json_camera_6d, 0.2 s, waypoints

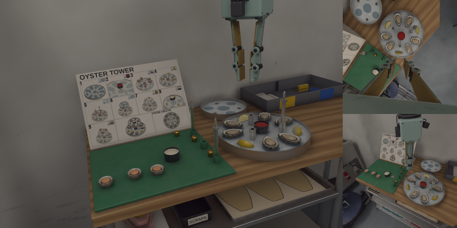R 228 -124 841, 11 91 39, 74 19 -64, 30. Base. Camera 505, -9 -92 -38
{"arm": {"position": [0.228, -0.124, 0.841], "rotation": [0.663, -0.362, 0.655, 0.741, 0.190, -0.644], "gripper": 0.030}, "base": [0.000, 0.000, 0.000]}

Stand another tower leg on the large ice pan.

{"arm": {"position": [0.174, -0.085, 0.825], "rotation": [0.665, -0.340, 0.665, 0.742, 0.196, -0.642], "gripper": 0.030}, "base": [0.000, 0.000, 0.000]}
